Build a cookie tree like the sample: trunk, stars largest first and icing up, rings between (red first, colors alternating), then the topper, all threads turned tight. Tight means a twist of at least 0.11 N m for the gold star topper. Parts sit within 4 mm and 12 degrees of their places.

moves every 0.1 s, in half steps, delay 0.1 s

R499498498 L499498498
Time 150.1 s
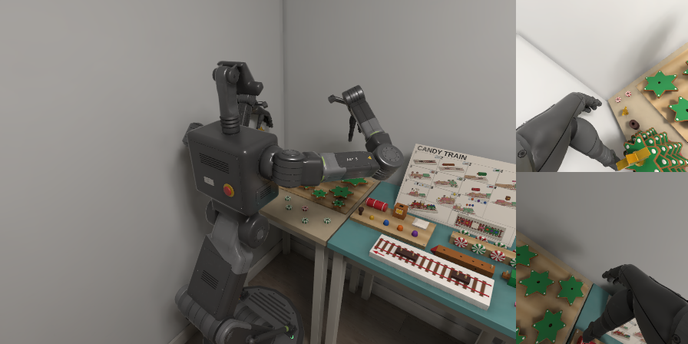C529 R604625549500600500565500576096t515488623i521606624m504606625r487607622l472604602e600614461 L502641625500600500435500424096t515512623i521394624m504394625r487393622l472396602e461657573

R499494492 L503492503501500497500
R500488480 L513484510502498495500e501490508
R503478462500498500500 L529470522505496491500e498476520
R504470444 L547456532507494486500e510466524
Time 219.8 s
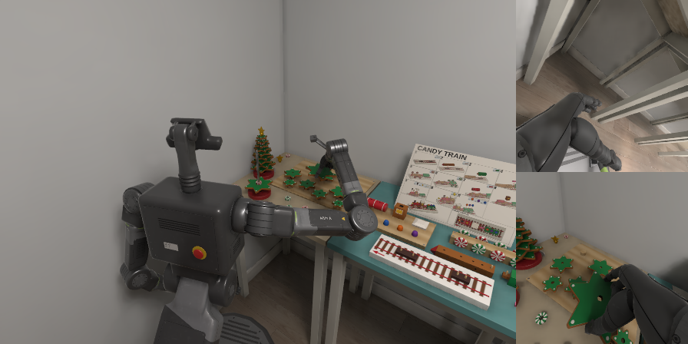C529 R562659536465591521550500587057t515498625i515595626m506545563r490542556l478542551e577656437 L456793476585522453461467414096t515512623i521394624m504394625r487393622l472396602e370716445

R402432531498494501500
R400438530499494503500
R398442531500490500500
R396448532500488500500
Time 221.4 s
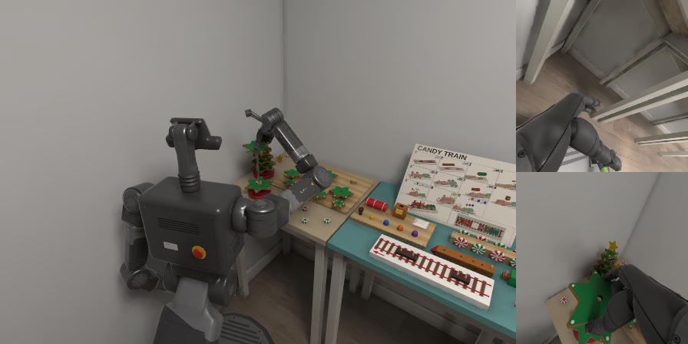C529 R493637558460591507518500598057t515498625i515595626m506545563r490542556l478542551e550645487 L456793476585522453461467414096t515512623i521394624m504394625r487393622l472396602e371716445

hold
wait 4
R497498499499498492500
R496498500496500486500
R494498501497500482500
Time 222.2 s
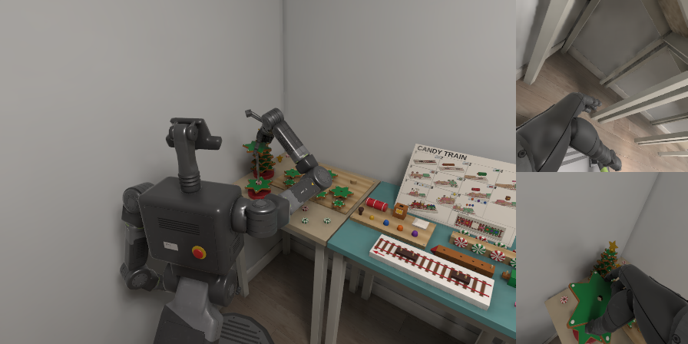C529 R493638558461592507517500598057t515498625i515595626m506545563r490542556l478542551e550645487 L456793476585522453461467414096t515512623i521394624m504394625r487393622l472396602e371716445

R494500501497500482500
R496508500
R497514499498500494500
R500522500
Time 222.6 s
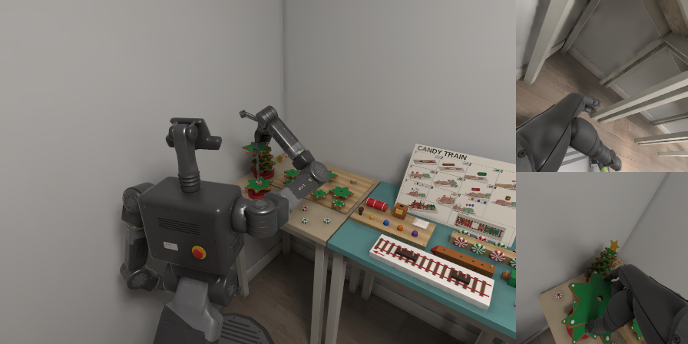C529 R492638558471596505517500598057t515498625i515595626m506545563r490542556l478542551e548641489 L456793476586522453461467414096t515512623i521394624m504394625r487393622l472396602e371716445

R502524499
R500528500
R500532500
R500550500
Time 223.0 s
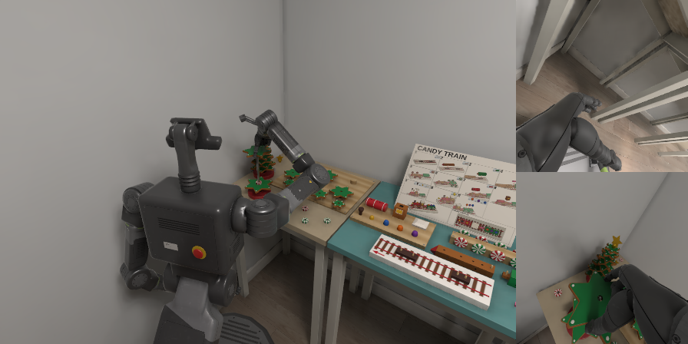C529 R492643558472596504517501598057t515498625i515595626m506545563r490542556l478542551e548644489 L456793476585522453461467414096t515512623i521394624m504394625r487393622l472396602e371716445

R500572500e515542480
R500592500
R500600500
R499604498
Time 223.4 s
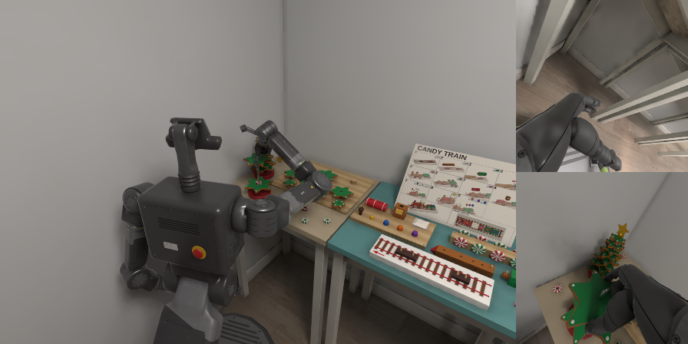C529 R492659558472596504517501598057t515498625i515595626m506545563r490542556l478542551e551655484 L456793476585522453461467414096t515512623i521394624m504394625r487393622l472396602e371716445

R499600498
R500588500
R500570500
R500548500
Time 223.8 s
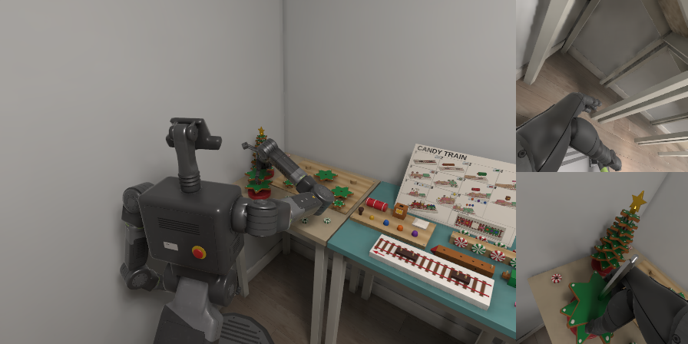C529 R492676558472596504517501598056t515498625i515595626m506545563r490542556l478542551e552663480 L456793476585522453461467414096t515512623i521394624m504394625r487393622l472396602e371716445

R500528500
hold
R500502500
hold
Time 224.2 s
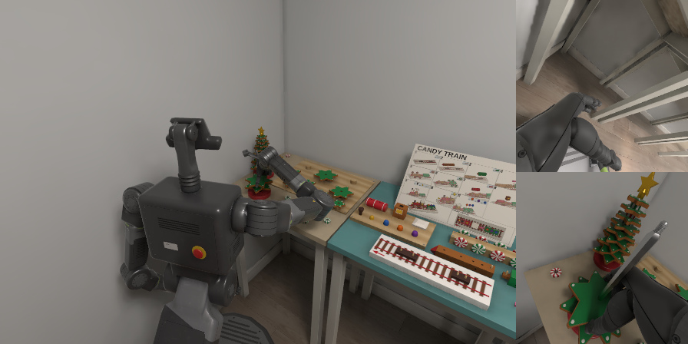C529 R492683558472596504517501598056t515498625i515595626m506545563r490542556l478542551e552667478 L456793476585522453461467414096t515512623i521394624m504394625r487393622l472396602e371716445

hold
R500500500t500511501i500489501
Rt500499500i500499500
Ri500501500
R500494500t500499500i500501500
R500482500t500499500i500502500
R502466499
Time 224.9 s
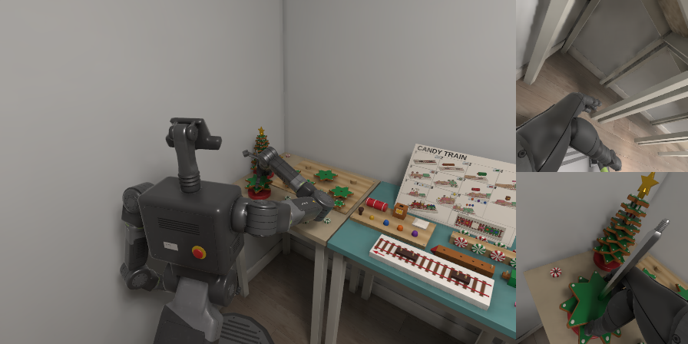C529 R492683558472596504517501598060t515496625i515597625m506545563r490542556l478542551e552667478 L456793476585522453461467414096t515512623i521394624m504394625r487393622l472396602e371716445

R510450498500496500500e511470506
R524442494500490500500t500499500i500501500m500499504r500498502l500499501
R545450489500478500500i500501500m500499506r500498506l501498505
R561464485500468500500t500498500i500501500m500500506l500498504
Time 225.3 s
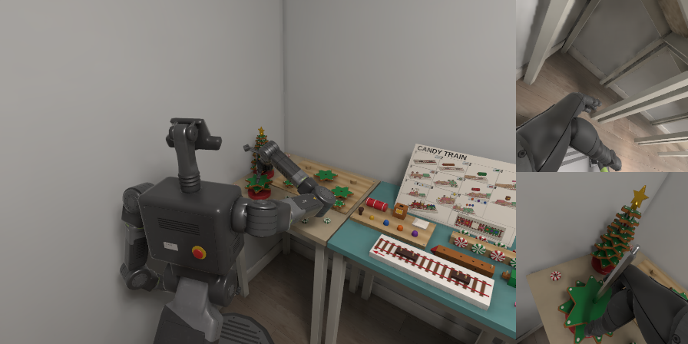C529 R494675557472596503515501599062t515495625i515599625m506545564r490542556l478542551e554663479 L456793476586522453461467414096t515512623i521394624m504394625r487393622l472396602e370716445

R567486480501460497500i500501500m500500506l500500504
R565498478501458497500m500499505r500500502l500499504
R556506478501458497500m500499504r500500502l501499504
R550506480501458497500r500500502
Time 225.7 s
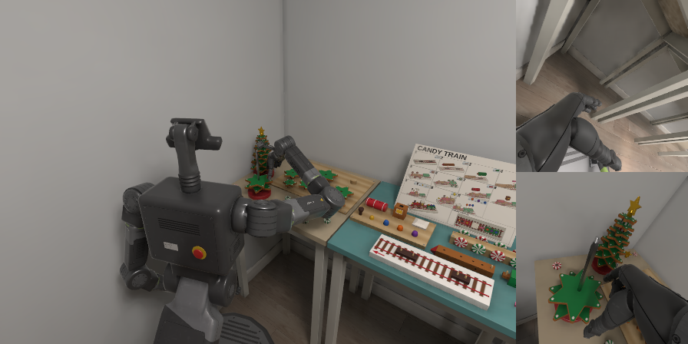C529 R508671553473596496487500599064t515493625i515600625m506544573r490540562l478539557e562660470 L456793476585522453461467414096t515512623i521394624m504394625r487393622l472396602e370716445

R546508480500458496500r500500502
R544510481500456496500r500500502l500500501
R540512483501458497500r500500502
R537514484503456497500
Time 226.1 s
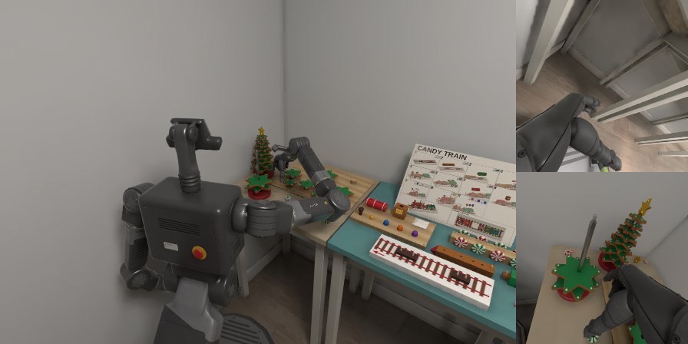C529 R517673549477597490459500591064t515493625i515600625m506544574r490540565l479539559e564661467 L456793476585522453461467414096t515512623i521394624m504394625r487393622l472396602e370716445

R533516486503456497500
R529520485503456497500
R523524488503458497500
R518530490503458497500
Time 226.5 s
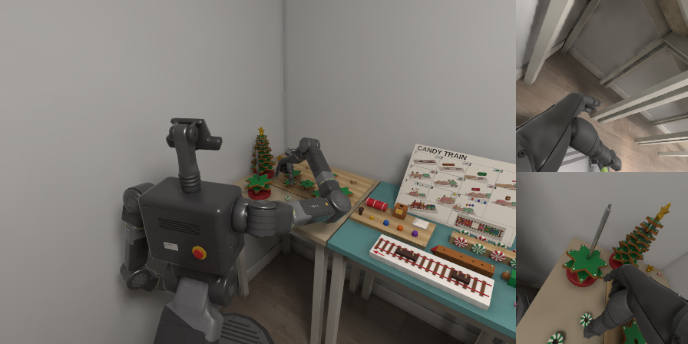C529 R524677545483597486435500576064t515493625i515600625m506544574r490540566l478539560e564661467 L456793476585522453461467414096t515512623i521394624m504394625r487393622l472396602e370716445

R512536493503458497500
R507540495503458497500
R505542496503460497500
R503544497503462497500
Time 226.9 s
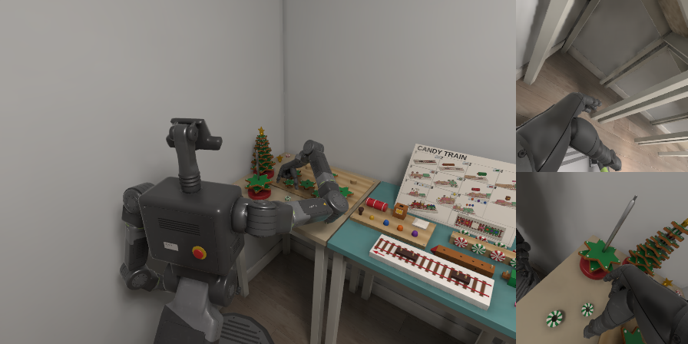C529 R527684544489598484416500554064t515493625i515600625m506544574r490540566l478539560e561663470 L456793476585522453461467414096t515512623i521394624m504394625r487393622l472396602e370716445

R503542497503470497500
R501534497502482499500
R499518498500492500500
R499506498
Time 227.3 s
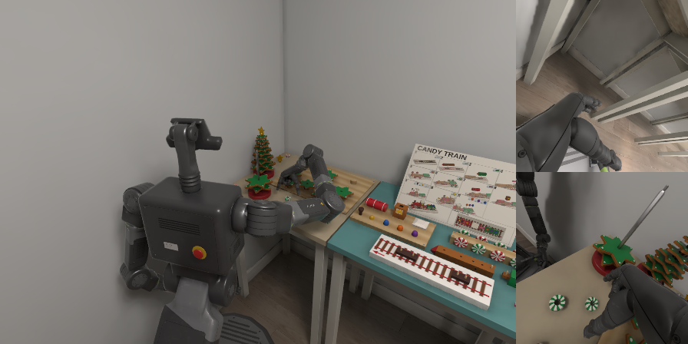C529 R527691543493598484408500539064t515493625i515600625m506544574r490540566l478539560e559665472 L456793476585522453461467414096t515512623i521394624m504394625r487393622l472396602e370716445

hold
hold
R500500500t500504500i500495500
R500504500t500510500i500490500
R500512500t500510500i500489500
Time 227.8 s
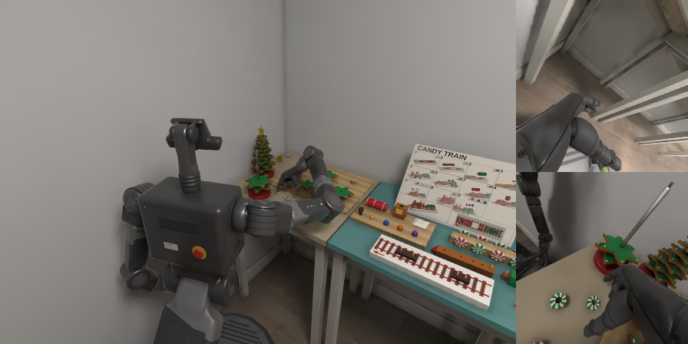C529 R528693543493598484408500538056t515498625i515594626m506544574r490540566l478539560e559665472 L456793476585522453461467414096t515512623i521394624m504394625r487393622l472396602e370716445

R500522500t500509500i500490500
R500530500t500510500i500489500
R498532501t500510500i500490500
R498524501t500509500i500489500
